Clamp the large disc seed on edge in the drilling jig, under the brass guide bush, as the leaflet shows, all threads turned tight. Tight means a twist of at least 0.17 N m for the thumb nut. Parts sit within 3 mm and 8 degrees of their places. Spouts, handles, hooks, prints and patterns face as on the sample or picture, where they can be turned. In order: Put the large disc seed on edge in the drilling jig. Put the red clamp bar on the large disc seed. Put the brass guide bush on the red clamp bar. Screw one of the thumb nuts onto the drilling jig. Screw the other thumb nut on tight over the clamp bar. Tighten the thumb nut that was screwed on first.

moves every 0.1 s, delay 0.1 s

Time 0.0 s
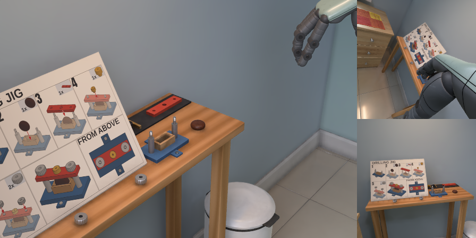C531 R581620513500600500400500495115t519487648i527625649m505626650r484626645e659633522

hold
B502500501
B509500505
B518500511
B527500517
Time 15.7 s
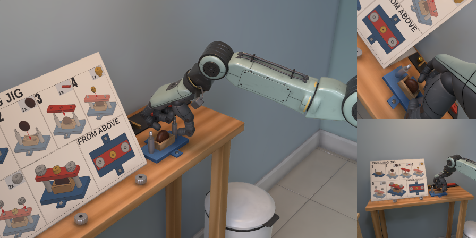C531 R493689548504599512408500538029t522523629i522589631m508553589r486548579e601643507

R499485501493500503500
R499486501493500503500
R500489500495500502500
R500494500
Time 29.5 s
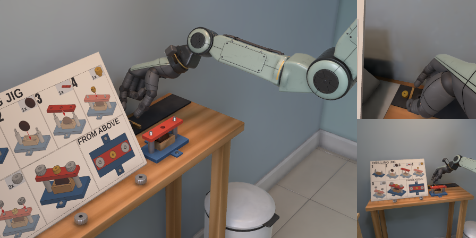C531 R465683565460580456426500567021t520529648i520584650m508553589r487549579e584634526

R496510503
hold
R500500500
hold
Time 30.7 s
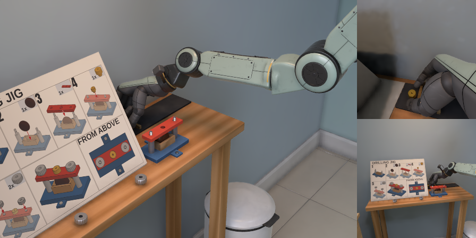C531 R458693561459580456426500567018t520530649i520582651m508553589r487548580e578631526

hold
hold
hold
Rt500503500i501496500
Rt500506500i501493500
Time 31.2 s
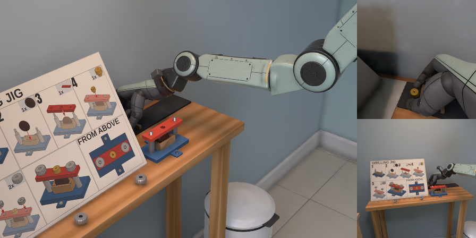C531 R457694560459580456426500568017t520531649i520581651m508553589r487548580e578631526

Rt500506500i501493500
R500499500499500500500t500506500i501493500
Rt500505500i501493500
Rt500501499i500497499
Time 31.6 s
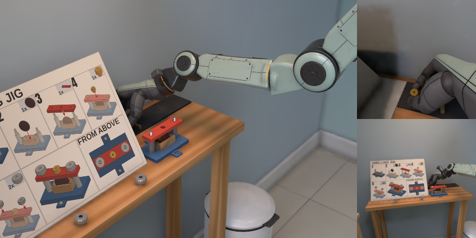C531 R457694560459579455426500568008t519537649i521573651m508553589r487548580e578631526

Rt501506498i501493497m500500499r500500498
Rt501513496i501488495m500500496r500500496
Rt501517495i502485495
Rm500500496r500500496
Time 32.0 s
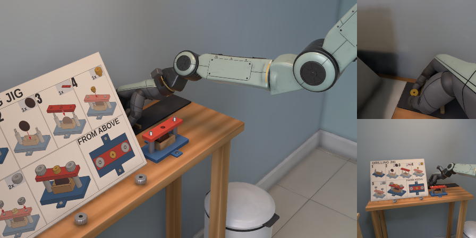C531 R457694560459579455426500568006t519537649i521572650m508553587r487548577e578631526

Rt502516496m500500496r500500497
Rm500500496r500500497
Rt503515496m500500496r500500497
hold
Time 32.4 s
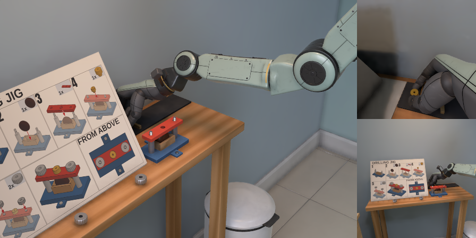C531 R457694560459579455426500568006t519538649i521572650m508553582r487548573e578631526

R500499500m500500496r500501497
R500494500
R502488500m500500497r500501497
R507484497500502500500m500501497r500501498
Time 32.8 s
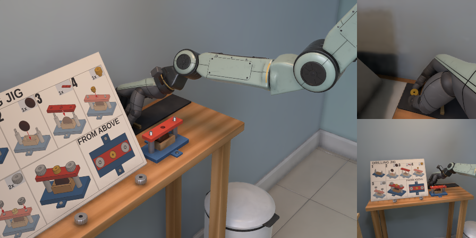C531 R457692560459579455426500568006t519538649i521572650m508553578r487549570e578631526

R513481494500503500500
R522482490500505500500r500502499
R530484488500506500500
R535484486500507500500
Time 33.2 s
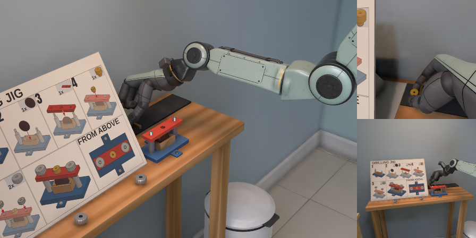C531 R466683556456579459432500573006t519538649i521572650m508554575r487551568e590639518

R537482485500508500500
R537484484500508500500
R537489483500507500500
R532495486500506500500
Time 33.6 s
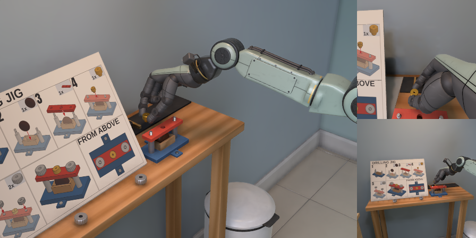C531 R480677551451580465440499580006t519538649i521572650m508554575r487552568e603643510

R523502490499504500500
R513505494499502500500
R505503498
hold
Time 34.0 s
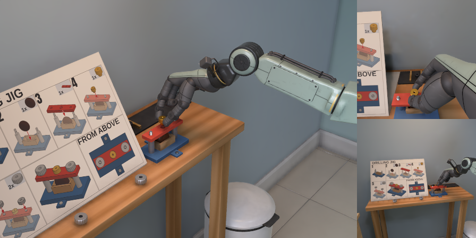C531 R489677547449579467445499584006t519538649i521572650m508554575r487552568e614646504

R500500500500500499500
hold
hold
R499502501499500500500
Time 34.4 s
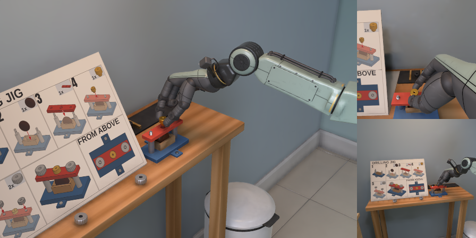C531 R489677547449580467445500584006t519538649i521572650m508554575r487552568e614646504

R499505501498500499500
R499508501
R500510500
hold
